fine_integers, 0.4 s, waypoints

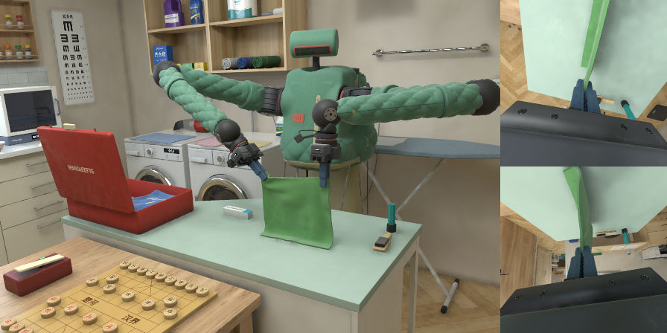R 730 146 999, 7 74 -67, -99 -1 -11, 3. L 728 361 1003, 11 0 -99, -99 0 -11, 3. Base. Camera 1869 917 1375, -79 -57 -24, -58 82 -5
72969,14620,99858,-17400,16470,6621,289,72821,36117,100314,-21653,21648,-1173,303,0,0,0

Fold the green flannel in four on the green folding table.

69645,14684,96491,-17441,15492,5291,72,69334,36154,97029,-20946,20904,-2549,189,0,-5,-3
